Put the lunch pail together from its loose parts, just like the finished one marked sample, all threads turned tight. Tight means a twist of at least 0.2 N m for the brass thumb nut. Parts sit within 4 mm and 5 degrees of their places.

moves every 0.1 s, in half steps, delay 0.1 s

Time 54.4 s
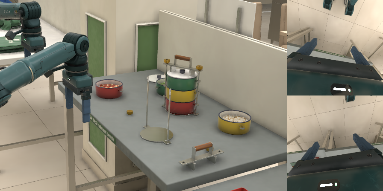C521 R452638561499600500448499585110e407599501 L402628637500600500448500585110e345587684

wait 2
R501500496500502500500
R502498492502506499500
R504496486504508499500
R503498482506512500500
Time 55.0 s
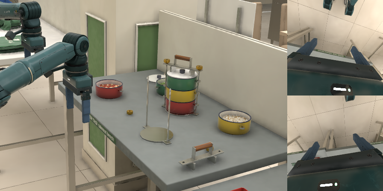C521 R452638560500600501450499587110e407599501 L402628637500600500448500585110e345587684

R504498478506516500500e487510480
R505496474509518498500e483512479
R506496470511522499500e484518475
R506500469513524499500e485526471
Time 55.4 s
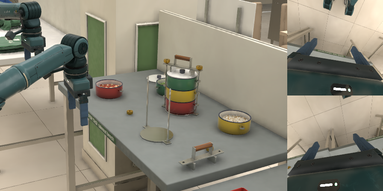C521 R453637555501600507461494592110e405602497 L402628637500600500448500585110e345587684

R507502467513526499500e485530469
R507504467514526502500e487534470
R508506469516528502500e487538470
R508508471518528503500e489544470
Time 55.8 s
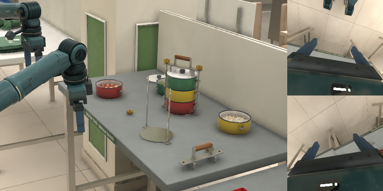C521 R455637548503598517479484596110e402608490 L402628637500600500448500585110e345587684

R507512475519528505500e493548473
R508516479521528508500e496552476
R510518486521528508500e501554480
R510518494520526509500e508554486
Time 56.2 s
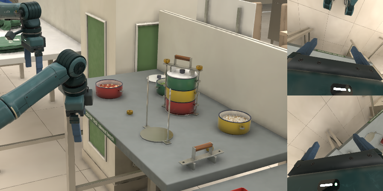C521 R456640542504595531501469595110e400619484 L402628637500600500448500585110e345587684

R510518503522524512500e513554491
R512520511522522512500e519556497
R513518520520520511500e526556503
R512514532517516513500e533554509
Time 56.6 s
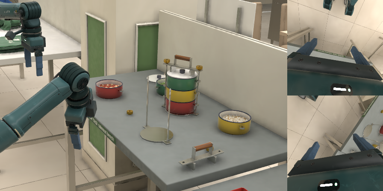C521 R459644543503589545520455587110e402631482 L402628637500600500448500585110e345587684

R512508540515514512500e538544514
R512504549515512514500e540538521
R510500556513510514500e544534528
R510498565509510515500e549524534 Le500500500
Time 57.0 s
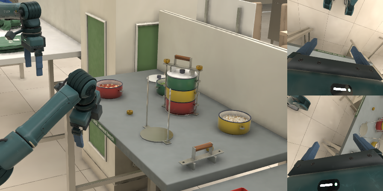C521 R461645552499584555534448579110e410640485 L402628637500600500448500585110e345587684

R510502573505512520500e555516541
R511508586499516527500e562506554 Le498500499
R511518592491518533500e562496562 Le498500501
R508520589485520533500e557486565 Le501500498
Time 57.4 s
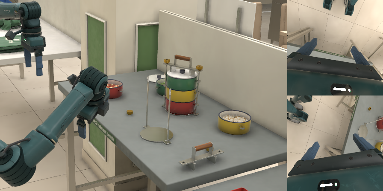C521 R463647568491582556549455574110e421644494 L402628637500600500448500585110e345587684

R502518585480520530500e553480568
R500516581475522524500e546472568
R497512574472524520500e537462564
R497508565470526513500e529454561
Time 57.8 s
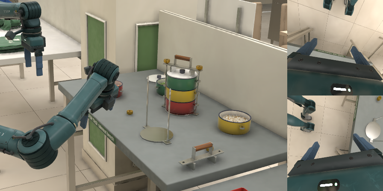C521 R463651586480587545568479570110e433640509 L402628637500600500448500585110e345586684

R498502555469526508500e524452560
R500498548470526504500e516450556
R500496539471528499500e510450550
R502494532472528495500e504450547
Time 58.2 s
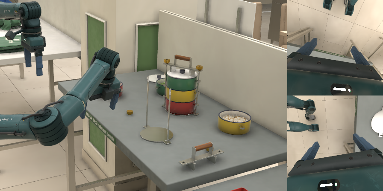C521 R463651597481594528581499559110e438630522 L402628637500600500448500585110e345586684

R504492526475526493500e500452541
R505490520477526492500e496452538
R507488514480526491500e495460534
R508486508482522489500e492462529
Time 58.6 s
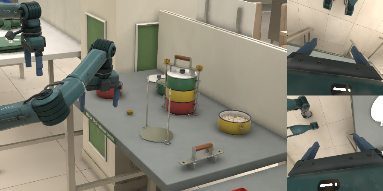C521 R464650603490599512591504541110e438620531 L402628637500600500448500585110e345587684

R507488506486520490500e492466523
R505488503488516491500e491472518
R505490503491512494500e494480515
R504492501493510494500e495484511
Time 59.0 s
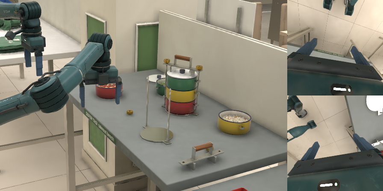C521 R465647604498600503596501528110e436612536 L402628637500600500448500585110e345587684

R502496501e497488505
R502498501499502498500
hold
hold
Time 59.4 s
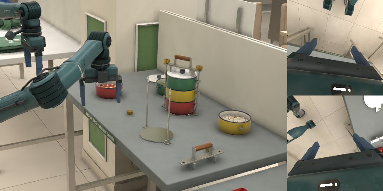C521 R466646604500600500597500525110e436610538 L402628637500600500448500585110e345587684

hold
B501500500
B505498500
B513495499
B522492498
B530489498
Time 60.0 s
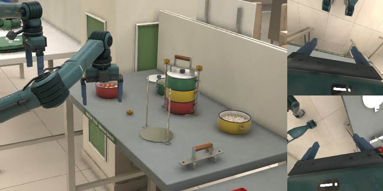C521 R468646604500600500597500525110e438610538 L404628638500600500448500585110e347587684

B537485497
B544483497
B550481496
B556479496
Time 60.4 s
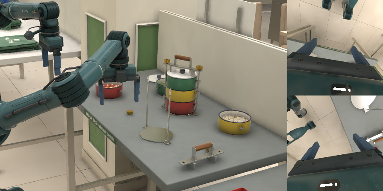C521 R484646606500600500597500524110e453610540 L420628640500600500449500586110e364587687

B560477496
B563475495
B565475495
B567474495
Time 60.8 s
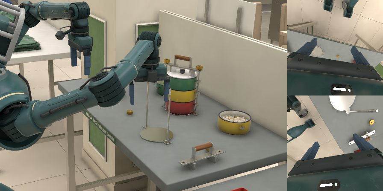C521 R510646609500600500597500523110e479610543 L447628644500600500450500586110e391587691

B567474495
B566474495
B564476495
B562477496
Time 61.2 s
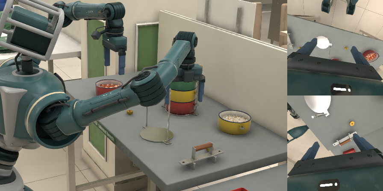C521 R541646612500600500598500521110e508610546 L478628647500600500451500587110e423587696

B558478496
B553479496
B547482496
B541484497
